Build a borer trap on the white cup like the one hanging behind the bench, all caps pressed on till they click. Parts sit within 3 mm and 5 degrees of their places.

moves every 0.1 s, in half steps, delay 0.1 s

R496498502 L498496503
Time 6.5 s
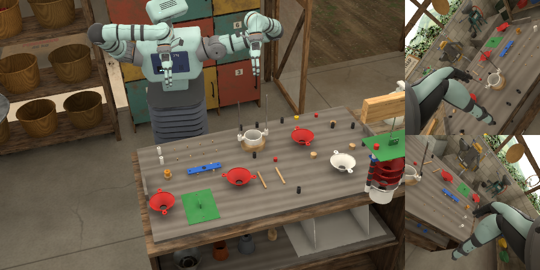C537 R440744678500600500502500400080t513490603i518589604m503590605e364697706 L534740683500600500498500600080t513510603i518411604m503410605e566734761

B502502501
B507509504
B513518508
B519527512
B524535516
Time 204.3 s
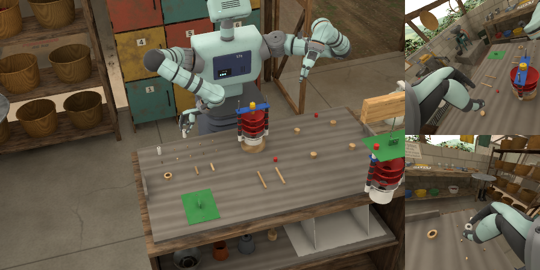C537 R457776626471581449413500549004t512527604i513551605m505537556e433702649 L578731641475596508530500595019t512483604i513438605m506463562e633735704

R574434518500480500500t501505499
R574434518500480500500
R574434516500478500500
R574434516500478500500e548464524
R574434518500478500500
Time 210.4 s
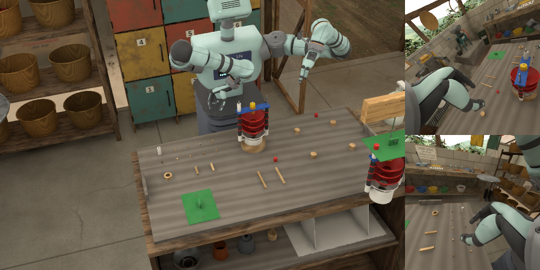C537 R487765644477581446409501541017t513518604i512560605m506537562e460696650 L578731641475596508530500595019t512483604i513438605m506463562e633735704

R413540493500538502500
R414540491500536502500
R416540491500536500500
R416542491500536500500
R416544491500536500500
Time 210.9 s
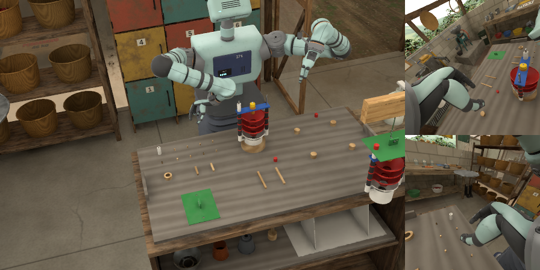C537 R463777642460581458429501570017t513518604i512560605m506537562e439708644 L578731641475596508530500595019t512483604i513438605m506463562e633735704

R418546492500538500500
R421550493500538500500
R424554491500536502500
R428556490500534502500
R438552493500530500500
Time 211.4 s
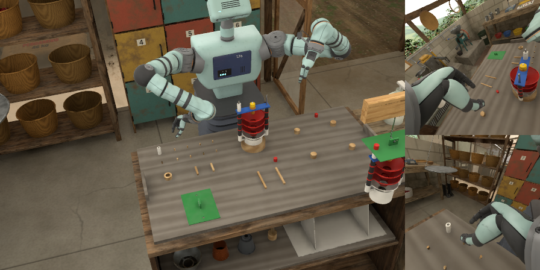C537 R441792640447581475458500591017t513518604i512560605m506537562e420718647 L578731641475596508530500595019t512483604i513438605m506463562e633735704

R448544495500526500500
R461530499500520500500
R475518500498512500500
R490508500
R498500501500502500500
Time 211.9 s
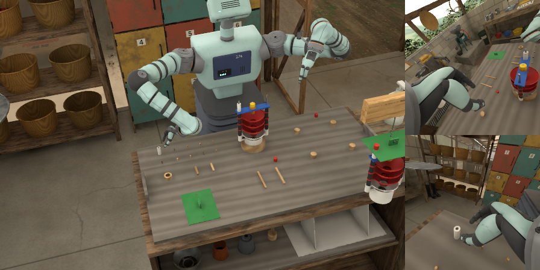C537 R429802639443581486476500597017t513518604i512560605m506537562e411726650 L578731641475596508530500595019t512483604i513438605m506463562e633735704

hold
hold
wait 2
R501496502
hold
hold
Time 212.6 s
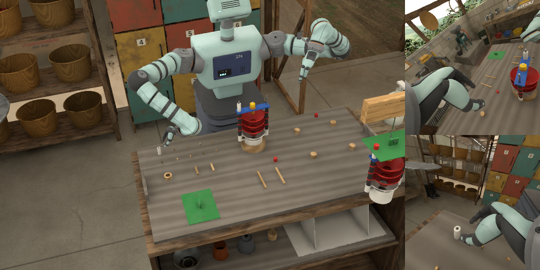C537 R429802639443581486477500597017t513518604i512560605m506537562e411726650 L578731641475596508530500595019t512483604i513438605m506463562e633735704

R501498502
hold
hold
R493502502
R485508501
R480514499
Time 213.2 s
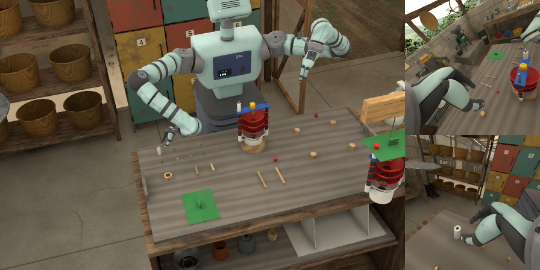C537 R429803639443581486477500597017t513518604i512560605m506537562e411726650 L578731641475596508530500595019t512483604i513438605m506463562e633735704

R476518496
R478518497
R482514498
R488508499
R494504501
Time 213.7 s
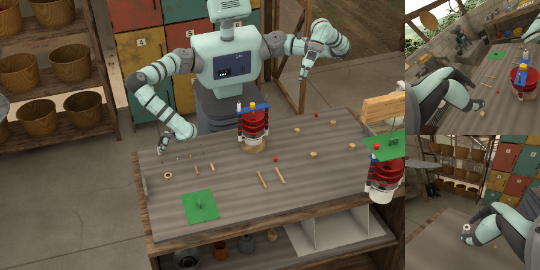C537 R423808637443581487477500597017t513518604i512560605m506537562e409729651 L578731641475596508530500595019t512483604i513438605m506463562e633735704

hold
R500498502
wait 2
Rt500505500i500494500
R497498503t500511500i501489500
Rt500503499i501496499
Rt500506499i501494499m500500498
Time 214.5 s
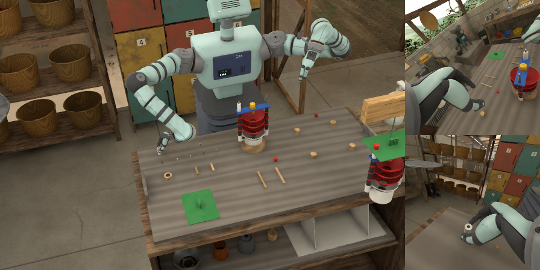C537 R423809637443581486477500597011t513522604i513556606m506537562e409729651 L578731641475596508530500595019t512483604i513438605m506463562e633735704

Rt500502500i500496500m499500500
Ri500498501
Rt500499500i500500499m500500501
Rt500502499i500498498m500500498
hold
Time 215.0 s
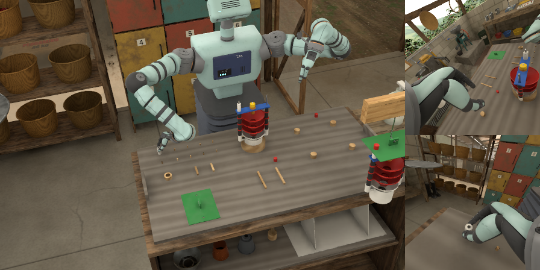C537 R422809637443581486477500597006t513525604i513552606m505537562e408729651 L578731641475596508530500595019t512483604i513438605m506463562e633735704

Rt500506499i500496500m500500497
Rm500500497
Ri501496499
Ri501495498m500500497
Rt500505499
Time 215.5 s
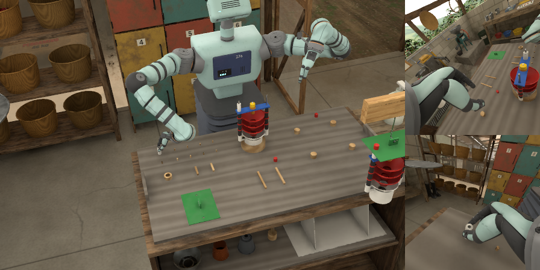C537 R422809637443581486477500597004t513527604i513551605m505537558e408729651 L578731641475596508530500595019t512483604i513438605m506463562e633735704

hold
hold
hold
hold
R500492502
R500482502
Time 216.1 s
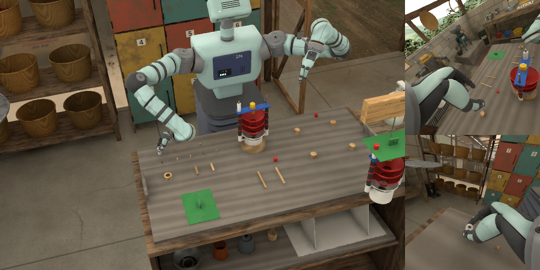C537 R422809637443581486477500597004t513527604i513550605m505537556e408729651 L578731641475596508530500595019t512483604i513438605m506463562e633735704

R505468503
R514454503500504500500
R536444503500516500500t500504499i500496500
R565438504500528500500
R583438504500534500500t501505499i501495499
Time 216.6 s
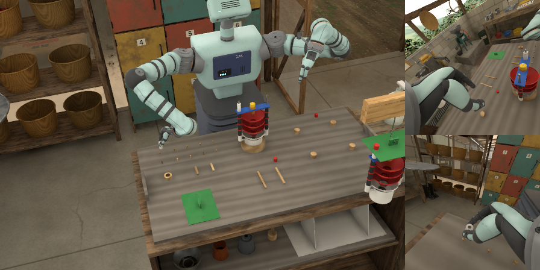C537 R426799638443581489482500598004t513527604i513551605m505537556e409724652 L578731641475597508530500595019t512483604i513438605m506463562e633735704

R589438506500536500500t501506499i501494498
R589438506500536500500
R587438505500536500500
R587438505500538500500
R587440507500538500500
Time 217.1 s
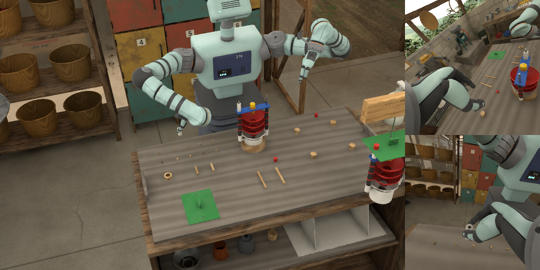C537 R451782639442581508515500599004t513527605i513550605m505537556e418722647 L578731641475596508530500595019t512483604i513438605m506463562e633735704

R587440507500536500500
R587440505500536500500
R587438505500538500500
R587440507500538498500e535520482
R587442507500538498500e537520482
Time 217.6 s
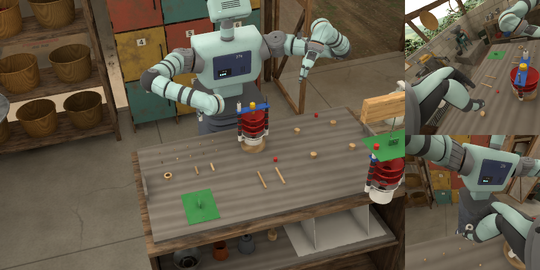C537 R473767640447581525544501590004t513527605i513550605m505537556e427722643 L578731641475597508530500595019t512483604i513438605m506463562e633735704

R587442507500538500500e541510485
R587440507502538500500e544500488
R587440507500538498500e544496490
R586440509500538498500e543494492
R586442509500536498500e547494493
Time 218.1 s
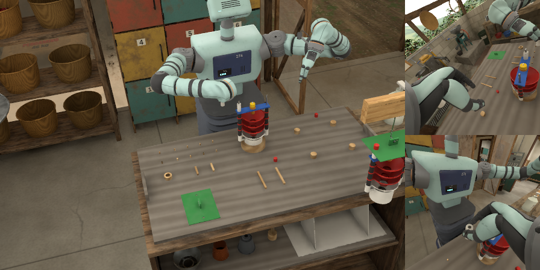C537 R500749642460581543574501567004t513527605i513550605m505537556e437724639 L578731641475597508530500595019t512483604i513438605m506463562e633735704

R589448508500536498500e551492494
R595458507500536500500e554494497
R601472508500536500500
R603486509499534498500
R593502508499528498500
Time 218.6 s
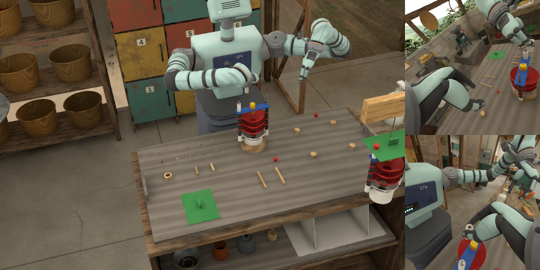C537 R523738644474581553591501542004t513527605i513550605m505537556e452721638 L578731641475596508530500595019t512483604i513438605m506463562e633735704

R572516508500520498500
R546522505500512498500
R522522503499506498500
R508514502
hold
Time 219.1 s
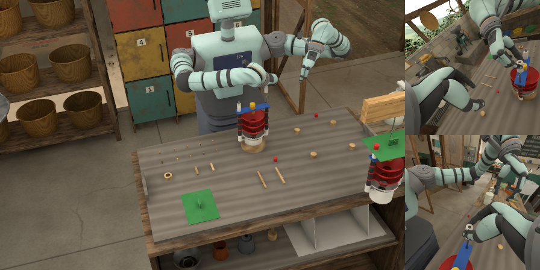C537 R544740646485581557597500525004t513527605i513550605m505537556e462724638 L578731641475596508530500595019t512483604i513438605m506463562e633735704

R498500501500502500500
hold
hold
hold
hold
R493498502
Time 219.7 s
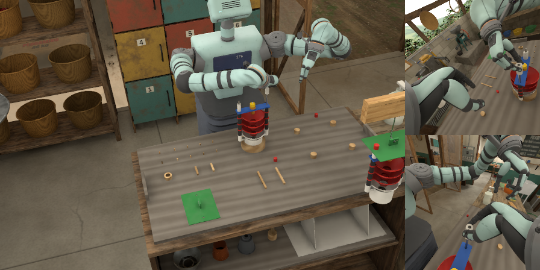C537 R544742646486581557597500524004t513527605i513550605m505537556e462724638 L578731641475596508530500595019t512483604i513438605m506463562e633735704

hold
hold
hold
R498500501
R498504500
R498506500
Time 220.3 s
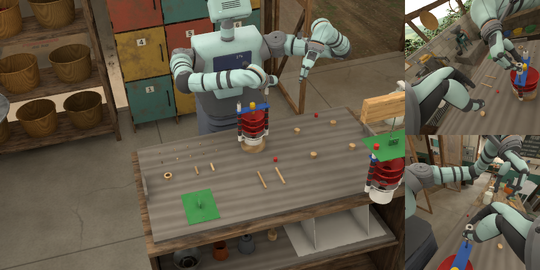C537 R544742645486581557597500524004t513527605i513550605m505537556e461725638 L578731641475596508530500595019t512483604i513438605m506463562e633735704

R498508501
R495510503
R495512503
R497516503
R498524501
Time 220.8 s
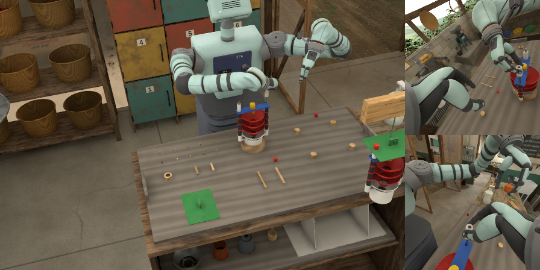C537 R544746645486581557597500524004t513527605i513550605m505537556e461726638 L578731641475596508530500595019t512483604i513438605m506463562e633735704

R498534501
R498540501
R498532501
R497518503
hold
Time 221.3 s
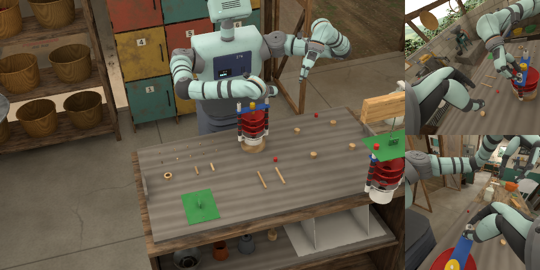C537 R544755645486581557597500524004t513527605i513550605m505537556e460731637 L578731641475596508530500595019t512483604i513438605m506463562e633735704

hold
hold
R496498501
Rt500505499i500496499
Rt500502500i500499500
R497498503t500499500i500501500
